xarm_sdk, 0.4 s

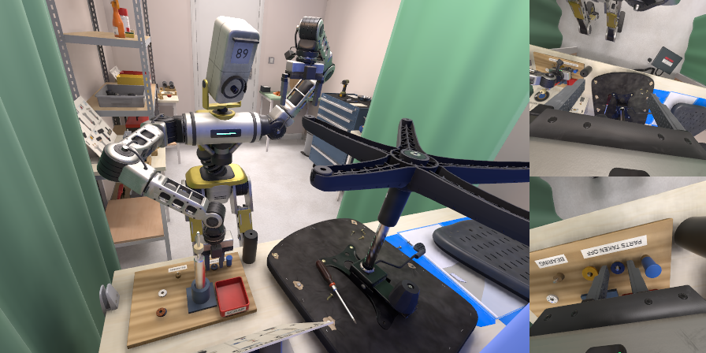R 429 -106 38, 0 -1 -100, 1 100 -1, 33. L 261 211 533, 0 0 -100, 0 100 0, 110. Base. Camera 1002 -207 707, -80 35 -49, 35 93 9
right.set_servo_cartesian([429.2, -105.8, 38.3, -179.7, 0.1, 179.4])
right.set_gripper_position(252)
left.set_servo_cartesian([261.0, 210.9, 533.1, -180.0, 0.0, 180.0])
left.set_gripper_position(850)
base.move(0.0, 0.0, 0.0)

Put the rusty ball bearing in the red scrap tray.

right.set_servo_cartesian([429.3, -105.8, 42.3, -179.8, 0.1, 179.4])
right.set_gripper_position(258)
left.set_servo_cartesian([261.1, 210.9, 533.1, -180.0, 0.0, 180.0])
base.move(-0.1, 0.0, 0.0)
